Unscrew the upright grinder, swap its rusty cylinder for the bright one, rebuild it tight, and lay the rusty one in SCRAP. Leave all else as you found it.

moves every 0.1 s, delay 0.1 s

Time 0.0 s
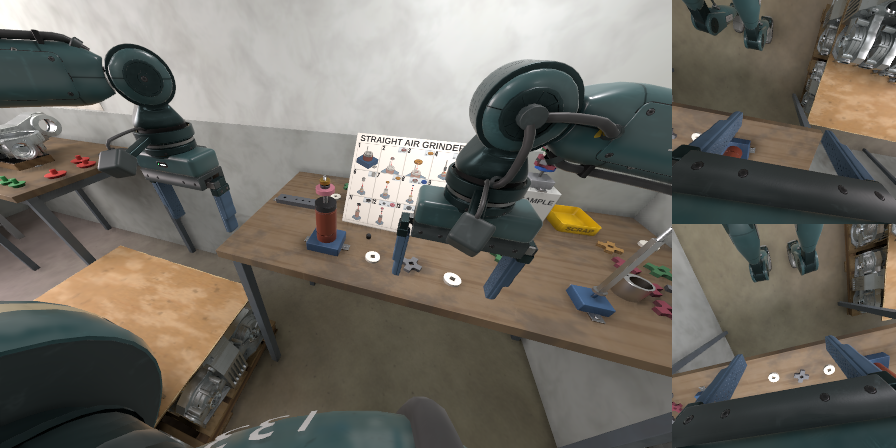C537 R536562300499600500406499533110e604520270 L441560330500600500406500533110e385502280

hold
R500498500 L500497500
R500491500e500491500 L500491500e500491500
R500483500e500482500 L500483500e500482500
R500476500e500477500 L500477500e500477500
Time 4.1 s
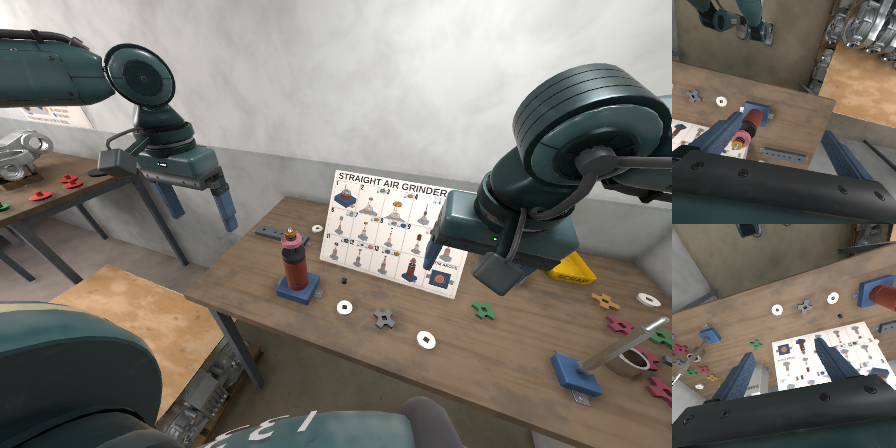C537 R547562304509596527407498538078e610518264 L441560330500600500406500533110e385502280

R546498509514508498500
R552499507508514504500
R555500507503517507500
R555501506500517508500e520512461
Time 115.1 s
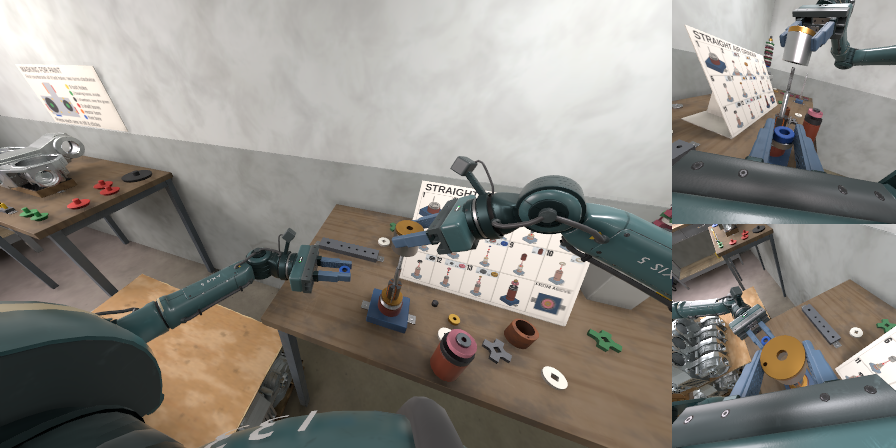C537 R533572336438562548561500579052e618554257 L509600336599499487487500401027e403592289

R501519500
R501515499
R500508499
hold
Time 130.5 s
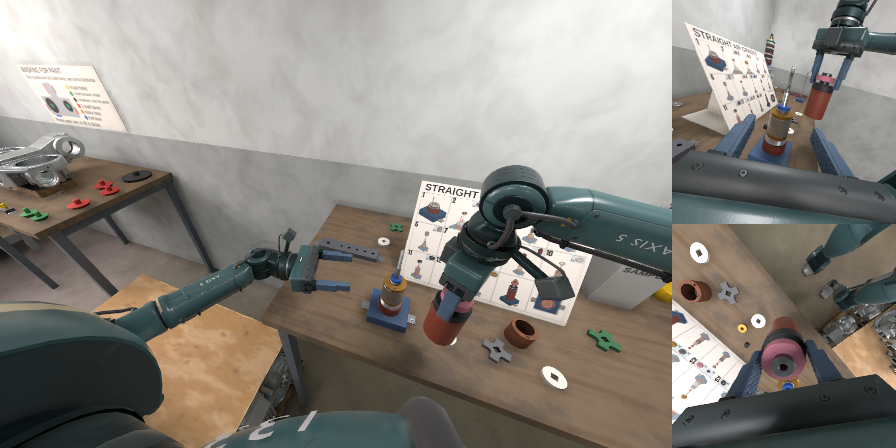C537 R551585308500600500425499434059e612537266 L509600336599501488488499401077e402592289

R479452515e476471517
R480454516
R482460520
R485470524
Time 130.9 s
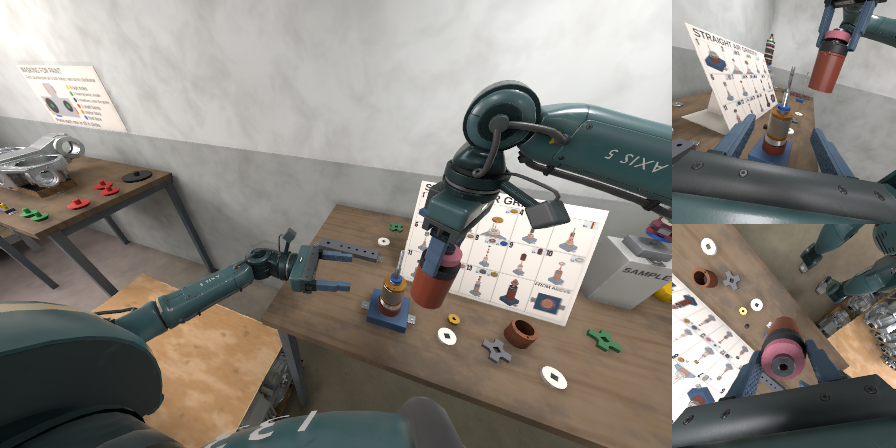C537 R542564315499600500425499434059e602525273 L509600336599501488488499401077e402592289

R488479530
R490486534
R493494531
R497501525501500499500e481513513
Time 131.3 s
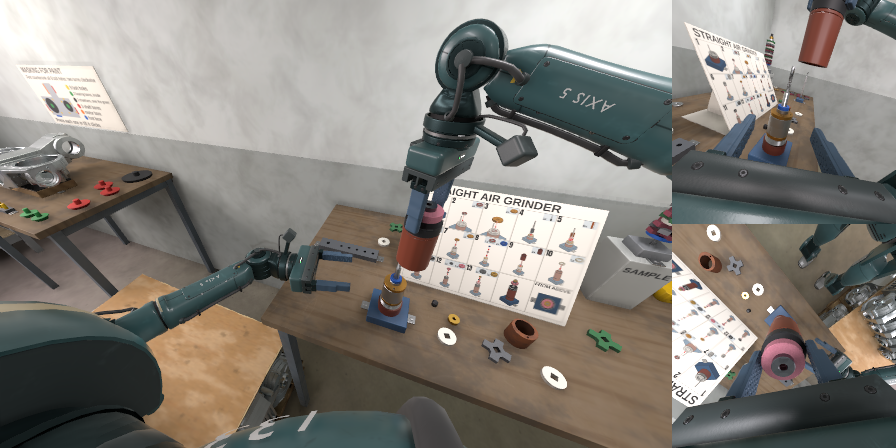C537 R536554327499600499425499434059e590520280 L509600336599501488488499401077e402592289

R499509515e490521510
R500518507e499516504
R500526502e505507499
R500532500e507506498
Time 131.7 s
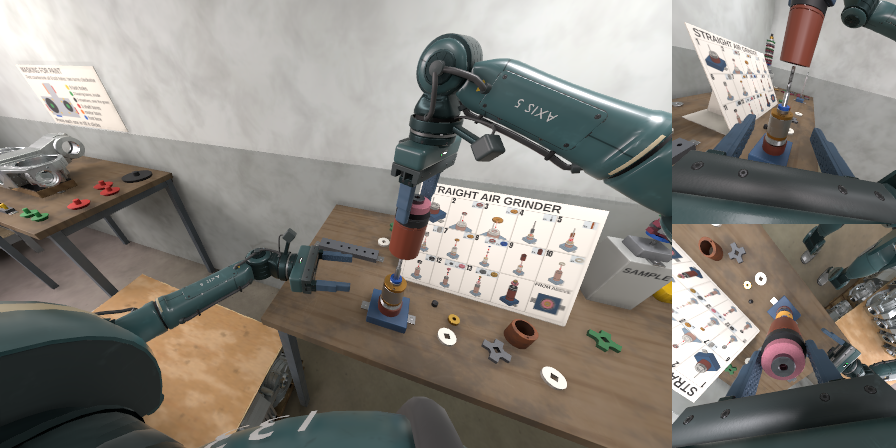C537 R535558334500600500425500434059e585526283 L509600336599501488488499401077e402592289

R500533500
R500532499
R500525499
R500517500
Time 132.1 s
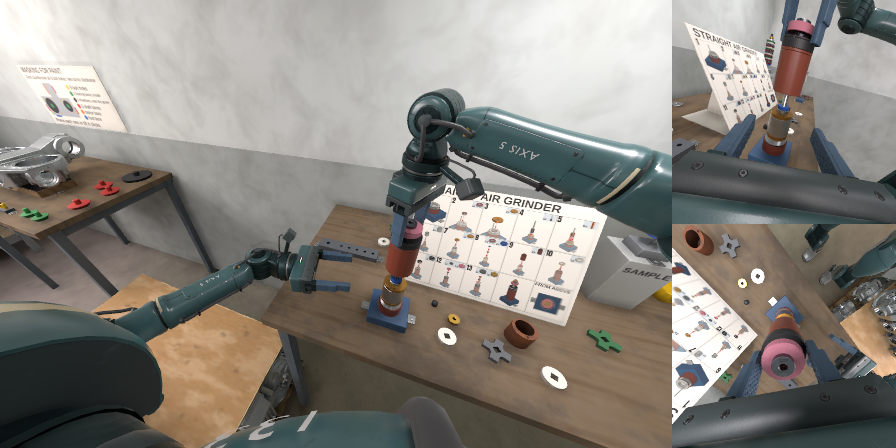C537 R535572334500600500425500434059e588530283 L509600336599501488488499401077e402592289

R500509500
hold
hold
hold
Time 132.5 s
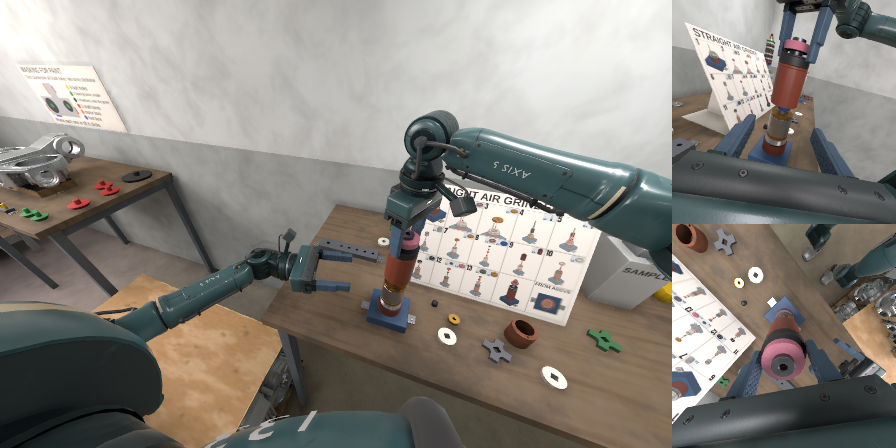C537 R535577334500600500425500434059e589533283 L509600336599501488488499401077e402592289

hold
R499502499
R498506499
R499509499
R499509500
R500508500
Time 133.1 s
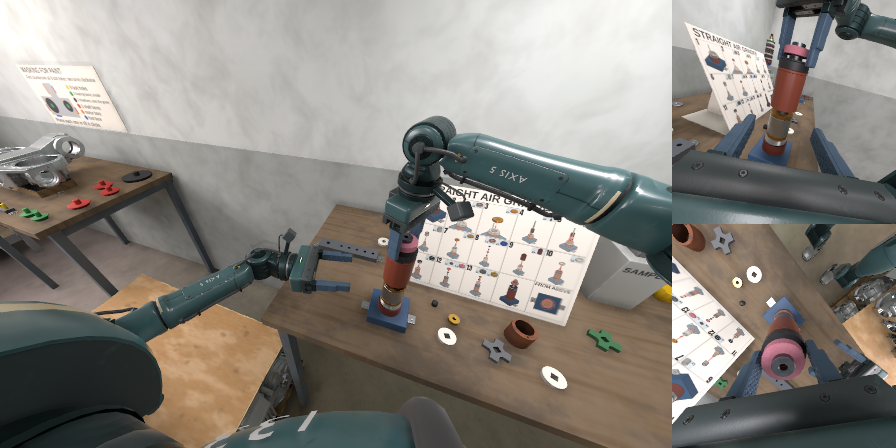C537 R535580334500600500425500434059e589534283 L509600336599501488488499401077e402592289

R500506500
R501503500
R502500500
hold
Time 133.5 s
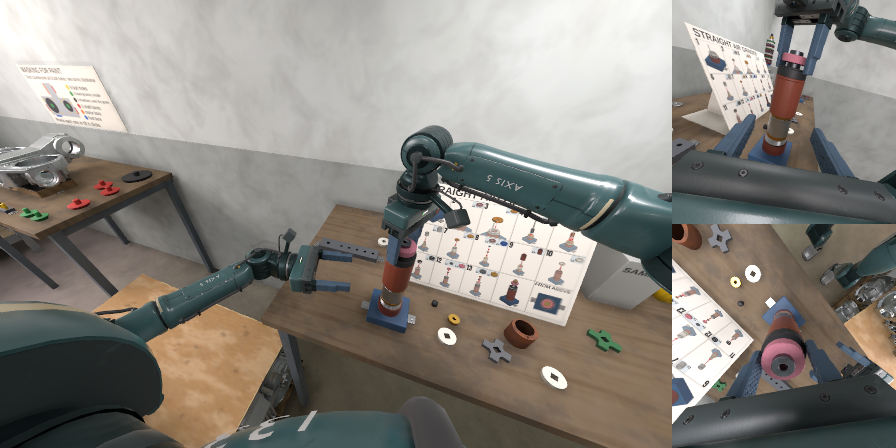C537 R535583334500600500425500434059e589536283 L509600336599501488488499401077e402592289

hold
R500500500
R500502500
R500504500
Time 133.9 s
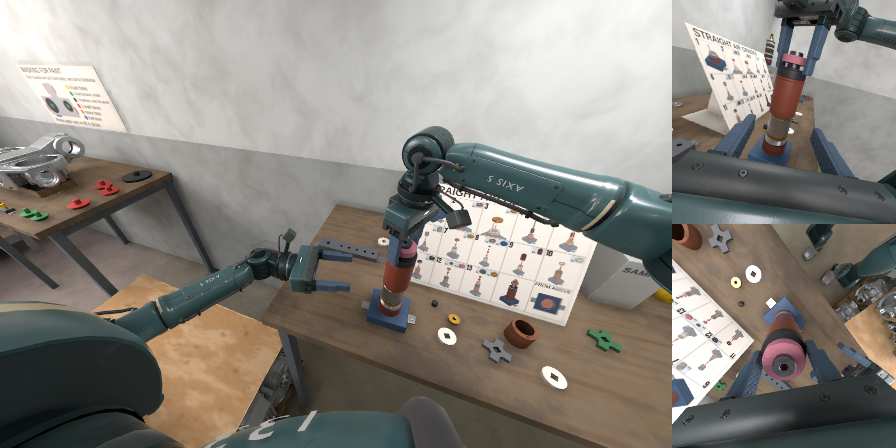C537 R535583334500600500425500434059e589536283 L509600336599501488488499401077e402592289

R499503500
hold
hold
R500499500
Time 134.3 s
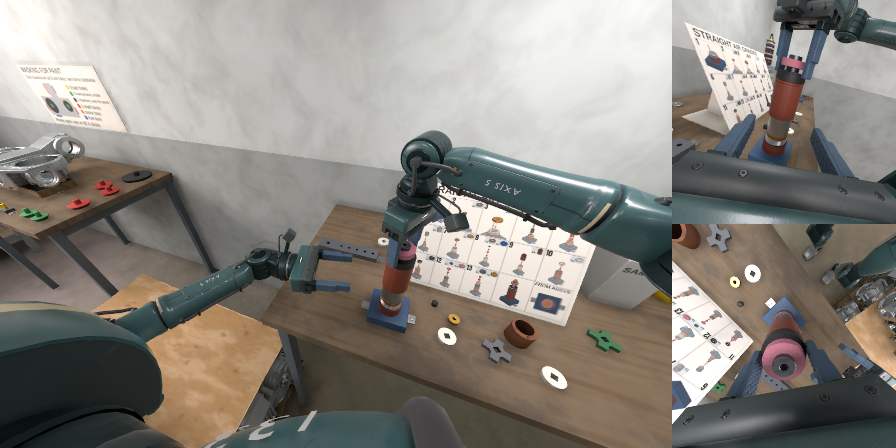C537 R535585334500600500425500434059e589536283 L509600336599501488488499401077e402592289

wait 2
R500504499
R500508499
R500511500
R500513500
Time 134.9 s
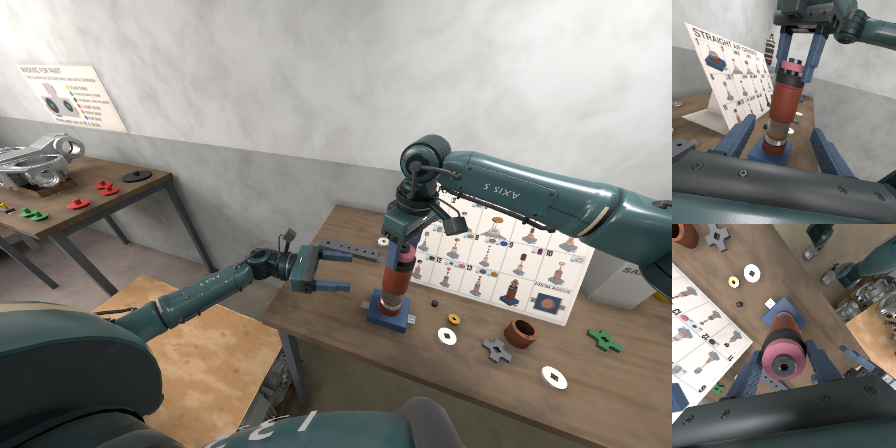C537 R535587334500600500425500434059e590537283 L509600336599501488488499401077e402592289

R500517500
R500519500
R500516500
R500510500
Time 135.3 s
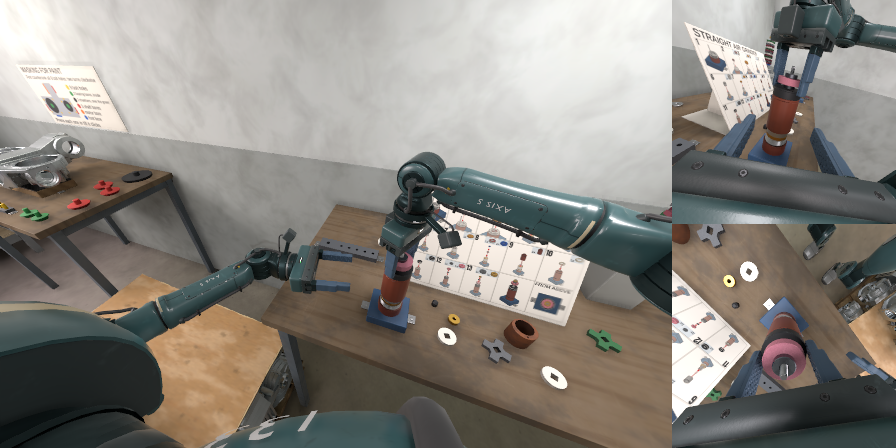C537 R535594334500600500425500434059e590541283 L509600336599501488488499401077e402592289

R500508500
R500508500
R500508500
R500507500500500501500
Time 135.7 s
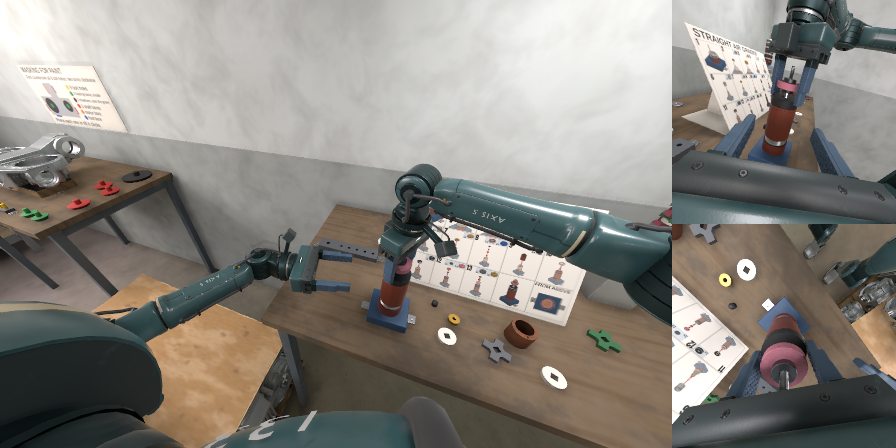C537 R535598334500600500425500434059e590543283 L509600336599501488488499401077e402592289

R500504500
R500502500
hold
hold
R500502500500522500500
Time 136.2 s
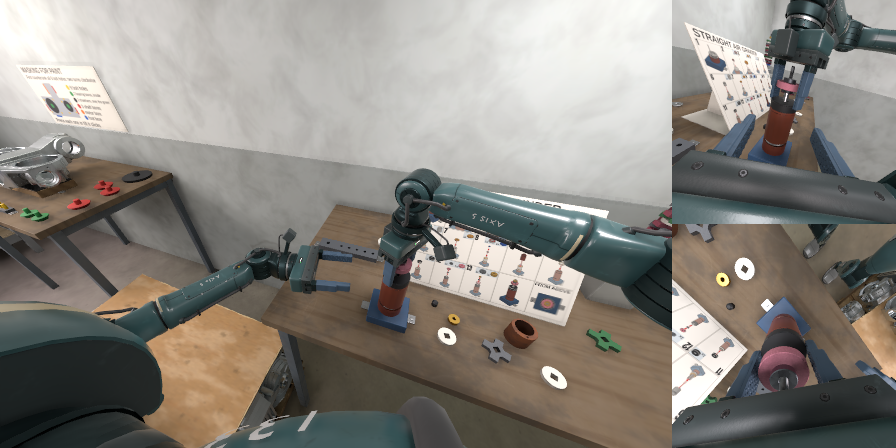C537 R535600334500600500425500434059e590544283 L509600336599501488488499401077e402592289

R499502500500544500500
R499502500500552500500
R499502500500552500500
R499502500500552500500
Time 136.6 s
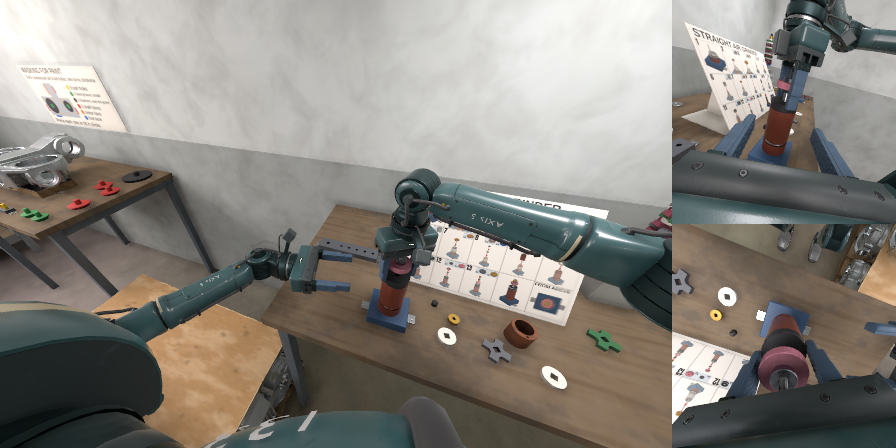C537 R535600334500600500401500488059e590545283 L509600336599501488488499401077e402592289

R499502500500553500500
R498502500500553500500
R498502500500553500500
R498502501500553500500
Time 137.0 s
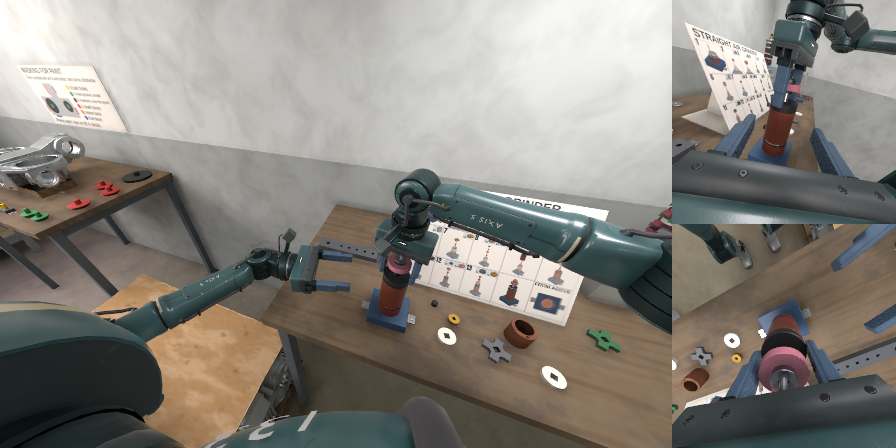C537 R535600334500600500421500561059e590545283 L509600336599501488488499401077e402592289

R498502501500553500500
R498502501500553500500
R498502501500553500500
R498501502500553500500
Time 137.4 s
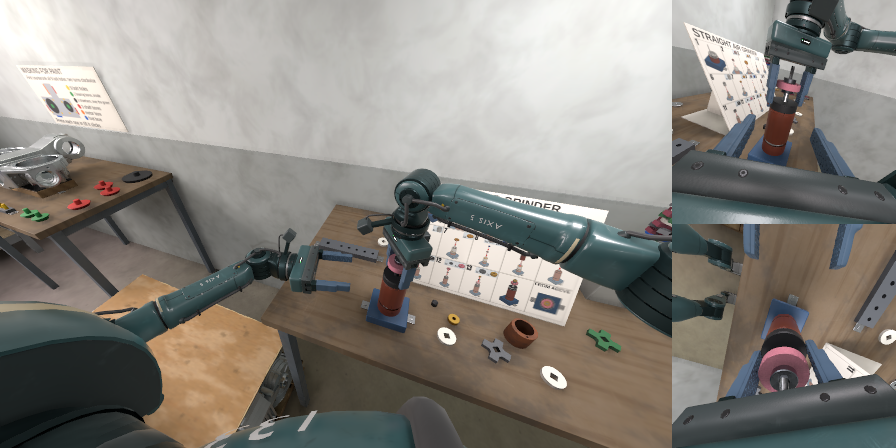C537 R535600334500600500487500599059e589546283 L509600336599501488488499401077e402592289

R498501502500553500500
R498501502500554500500
R499501502500553500500
R499501502500552500500
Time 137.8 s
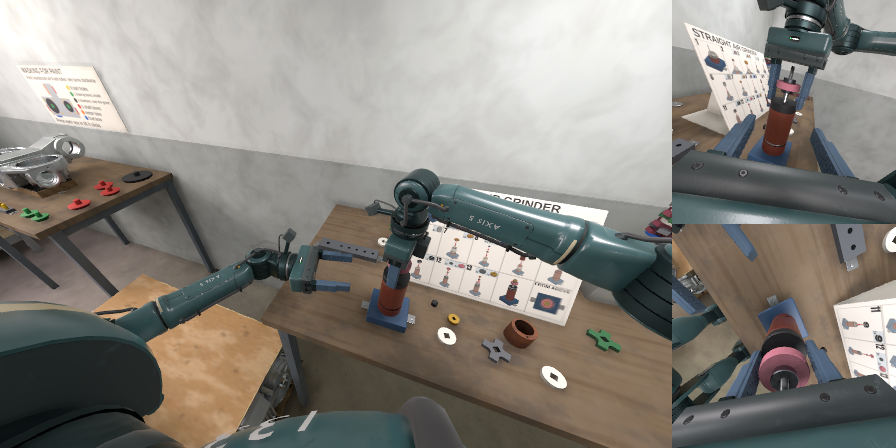C537 R535600334500600500561500579059e589547283 L509600336599501488488499401077e402592289

R499501502500553500500
R499501502500553500500
R500501502501553500500
R500501502501553500500
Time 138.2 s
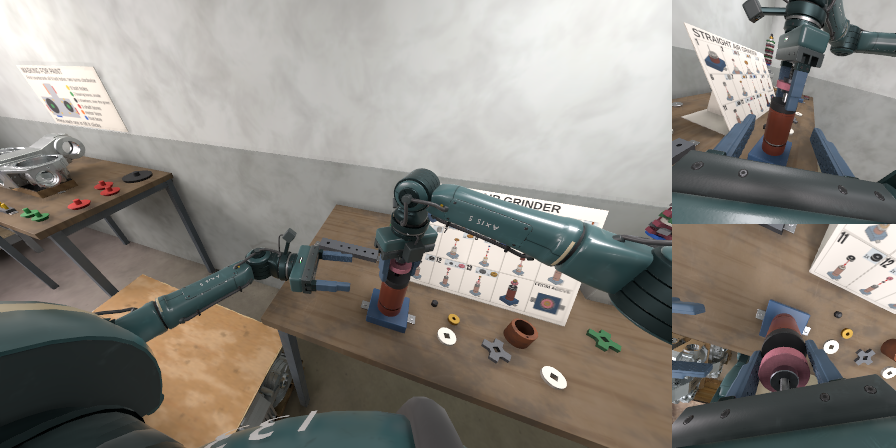C537 R535600334500600499599500513059e589548283 L509600336599501488488499401077e402592289

R500501502501553500500
R500501502501553500500
R501501502500553500500
R501501501500553500500
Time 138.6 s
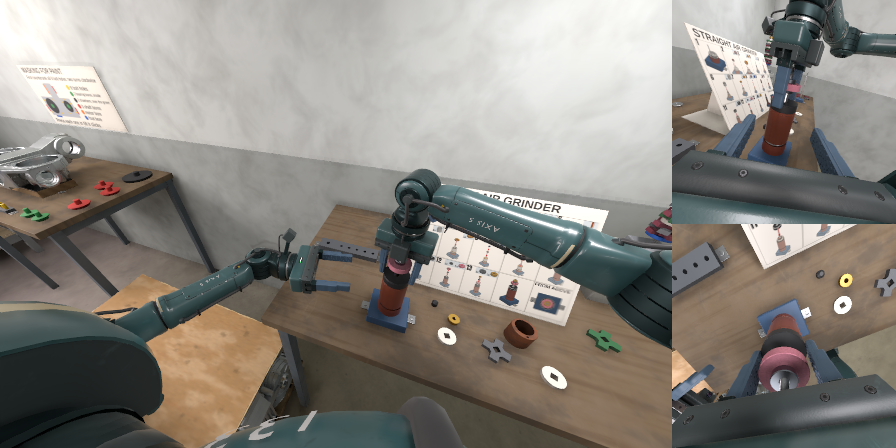C537 R535600334500600500580500440059e589549283 L509600336599501488488499401077e402592289

R501501501500553499500
R501501501500553499500
R501501501500553499500
R501501500500553499500
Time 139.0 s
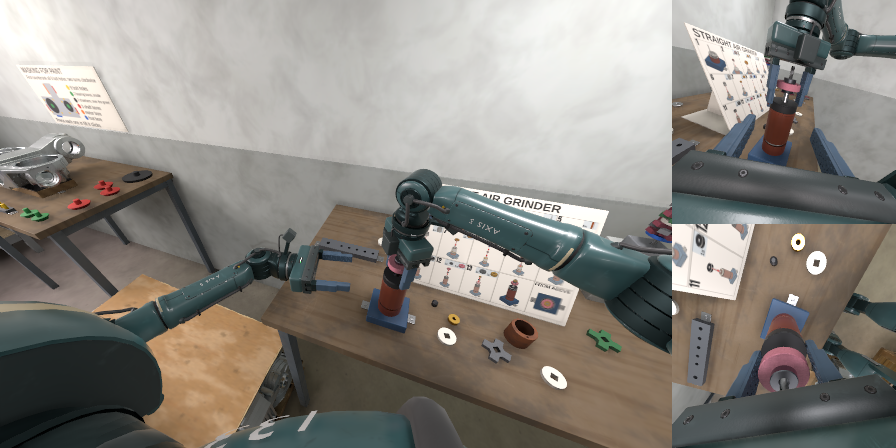C537 R535600334499600500515500401059e589551283 L509600336599501488488499401077e402592289

R501501500500546499510
R501501500500509500507
R500500500500468500500
R500499500500449500500
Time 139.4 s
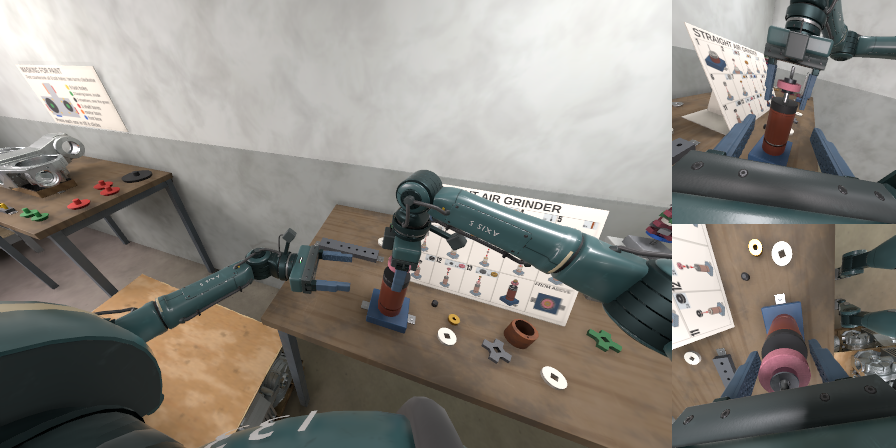C537 R536601334499600500481500402066e589552282 L509600336599501488488499401077e402592289

R499500500500445500500
R499500500500444500500
R500500500500445500500
R500500500500445500500
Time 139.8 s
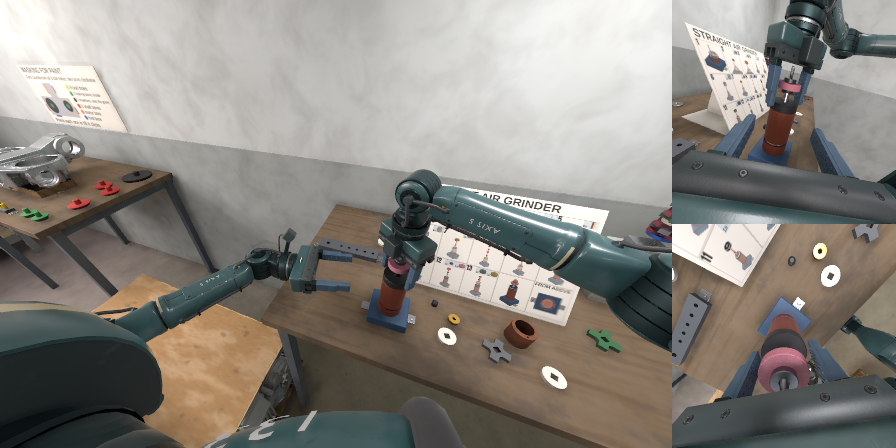C537 R535600334500600500558500419066e589550283 L509600336599501488488499401077e402592289

R500500500500445500500
R500500500500445500500
R500500500500445500500
R500500500500445501500
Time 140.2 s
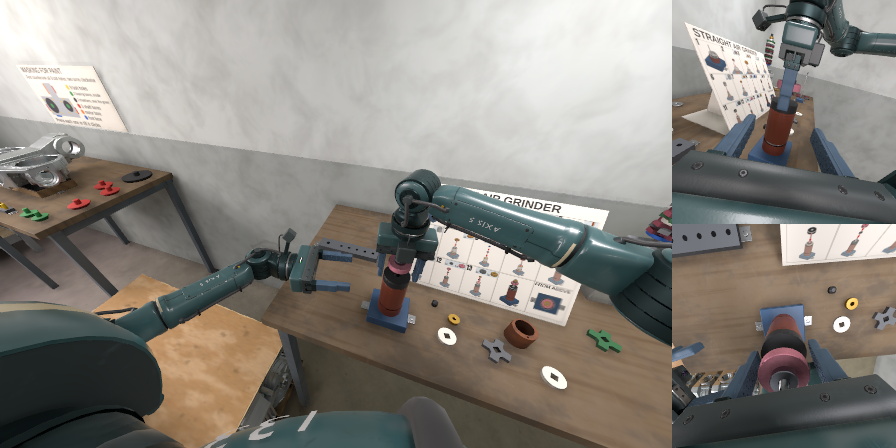C537 R535600334500600500599500487066e589549283 L509600336599501488488499401077e402592289

R500500500500445501500
R500500500500445500500
R499499500501445500500
R499499500500445500500
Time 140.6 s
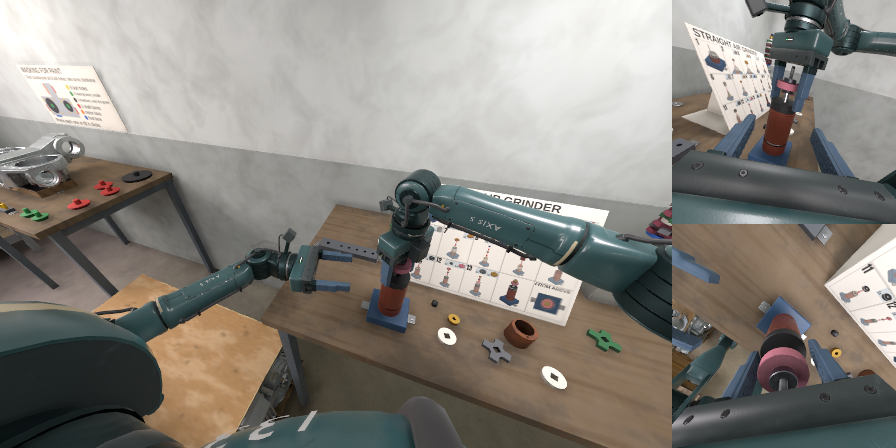C537 R535600334500600500577500564066e590547283 L509600336599501488488499401077e402592289

R500500500500445500500
R500501500500445500500
R500500500500445500500
R500500500500444500500
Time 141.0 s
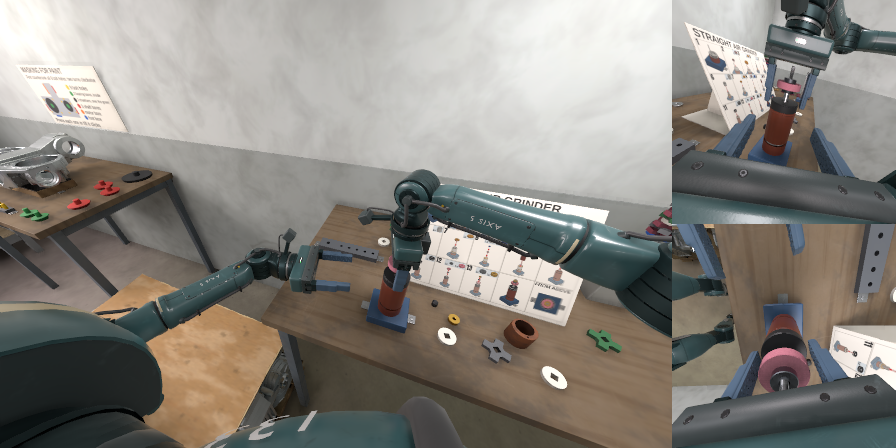C537 R535600334500600500506500600066e590546283 L509600336599501488488499401077e402592289

R500500500500444501500
R500500500500445501500
R500499500500445500500
R500500500500445500500
